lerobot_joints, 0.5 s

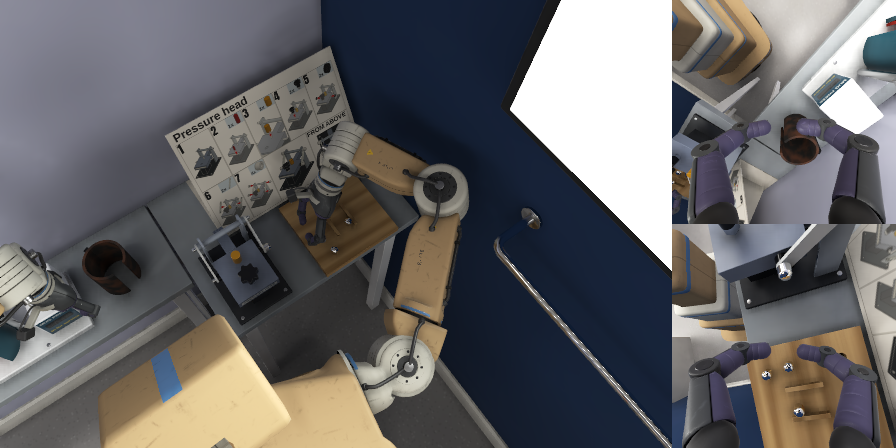R joints 109 45 -113 86 -66 38 144, 414 -267 913, -13 46 -88, 98 -9 -19, 27, tips 0 -22 130, 0 21 131. L joints 134 22 -118 98 -75 37 35, 402 215 1023, 0 -1 -100, 59 81 0, 27, tips 0 22 130, 0 -22 131. Torso joints 448. Base. Camera -76 -118 2080, 37 -17 -91, -42 -91 0
{"right_j1.pos": 109.2, "right_j2.pos": 45.5, "right_j3.pos": -112.8, "right_j4.pos": 86.2, "right_j5.pos": -66.3, "right_j6.pos": 37.7, "right_j7.pos": 143.5, "right_grip.pos": 21, "right_thumb_x.pos": 0.0, "right_thumb_y.pos": -22.0, "right_thumb_z.pos": 130.2, "right_index_x.pos": 0.0, "right_index_y.pos": 21.4, "right_index_z.pos": 130.5, "left_j1.pos": 134.3, "left_j2.pos": 22.2, "left_j3.pos": -117.6, "left_j4.pos": 97.7, "left_j5.pos": -75.0, "left_j6.pos": 36.7, "left_j7.pos": 34.8, "left_grip.pos": 21, "left_thumb_x.pos": 0.0, "left_thumb_y.pos": 21.6, "left_thumb_z.pos": 130.2, "left_index_x.pos": 0.0, "left_index_y.pos": -21.7, "left_index_z.pos": 131.0, "t1.pos": 447.8, "forward.pos": 0.0, "left.pos": 0.0, "turn_left.pos": 0.0}

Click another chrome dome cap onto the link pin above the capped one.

{"right_j1.pos": 113.5, "right_j2.pos": 38.4, "right_j3.pos": -116.4, "right_j4.pos": 100.4, "right_j5.pos": -74.5, "right_j6.pos": 14.2, "right_j7.pos": 160.3, "right_grip.pos": 22, "right_thumb_x.pos": 0.0, "right_thumb_y.pos": -21.9, "right_thumb_z.pos": 130.2, "right_index_x.pos": 0.0, "right_index_y.pos": 21.8, "right_index_z.pos": 130.0, "left_j1.pos": 134.3, "left_j2.pos": 22.2, "left_j3.pos": -117.5, "left_j4.pos": 97.7, "left_j5.pos": -75.0, "left_j6.pos": 36.7, "left_j7.pos": 34.8, "left_grip.pos": 21, "left_thumb_x.pos": 0.0, "left_thumb_y.pos": 21.1, "left_thumb_z.pos": 130.2, "left_index_x.pos": 0.0, "left_index_y.pos": -21.1, "left_index_z.pos": 130.9, "t1.pos": 447.6, "forward.pos": 0.0, "left.pos": 0.1, "turn_left.pos": 0.0}
